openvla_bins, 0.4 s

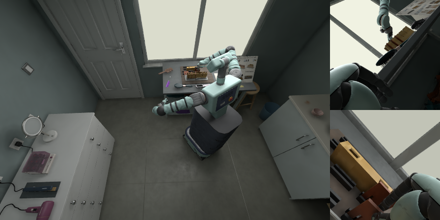R 418 -513 1741, 4 50 86, -3 -86 50, 0, tips 13 31 104, 14 44 105, 5 37 57. L 17 -95 1631, 34 -12 93, -42 87 26, 18, tips 13 -24 105, 18 -55 105, 3 -55 106. Base. Camera 1996, -4 -57 -82

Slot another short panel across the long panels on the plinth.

128 123 121 128 128 128 2 128 128 128 128 128 128 128 128 127 128 128 128 128 128 128 58 128 128 128 128 128 128 128 128 128 128 128 128
